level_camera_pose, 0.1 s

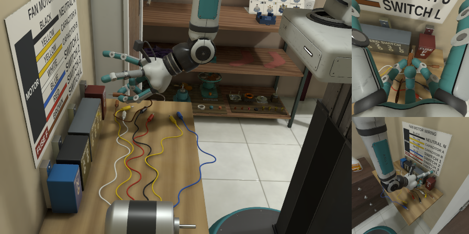R -121 450 823, -83 56 -7, 35 61 71, 84, tips 0 -119 127, 112 -36 129, 8 7 146, 12 -17 93, -14 -5 147. Base. Camera 556, 4 53 85, 100 -7 0
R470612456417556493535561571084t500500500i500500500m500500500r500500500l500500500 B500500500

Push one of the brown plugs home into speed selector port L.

R473619451418556485532565569069m490493494l510504495
